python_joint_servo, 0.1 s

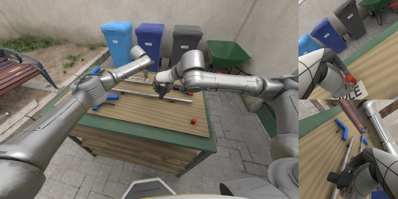R joints 59 63 -55 136 57 -66 18, 564 -133 978, 26 -13 -96, 44 90 0, 34, tips 14 23 134, 26 73 136, 7 74 135, -11 47 60. L joints 78 10 -62 49 50 -59 38, 843 -70 901, 0 0 -100, -94 33 0, 6, tips 16 -36 134, 17 -67 135, 7 -49 68, -11 -46 60. Torso joints 675. Base. Camera 136 -11 1373, 68 -8 -73, -12 -99 0
right.servo_j([1.027, 1.097, -0.966, 2.377, 0.997, -1.151, 0.316])
right.gripper.move(0.034)
right.move_thumb(0.014, 0.023, 0.134)
right.move_index(0.026, 0.073, 0.136)
right.move_middle(0.007, 0.074, 0.135)
right.move_ring(-0.011, 0.047, 0.060)
left.servo_j([1.356, 0.179, -1.080, 0.862, 0.870, -1.030, 0.665])
left.gripper.move(0.006)
left.move_thumb(0.016, -0.036, 0.134)
left.move_index(0.017, -0.067, 0.135)
left.move_middle(0.007, -0.049, 0.068)
left.move_ring(-0.011, -0.046, 0.060)
torso.move(0.675)
base.move(0.000, 0.000, 0.000)

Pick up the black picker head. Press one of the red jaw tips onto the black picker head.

right.servo_j([1.036, 0.971, -1.071, 2.340, 0.620, -1.297, 0.391])
right.gripper.move(0.020)
right.move_thumb(0.016, 0.051, 0.126)
right.move_index(0.024, 0.059, 0.131)
right.move_middle(0.006, 0.061, 0.130)
left.servo_j([1.408, 0.236, -1.074, 0.932, 0.964, -1.059, 0.580])
left.gripper.move(0.000)
left.move_thumb(0.019, -0.061, 0.124)
left.move_index(0.021, -0.041, 0.125)
left.move_middle(0.007, -0.048, 0.068)
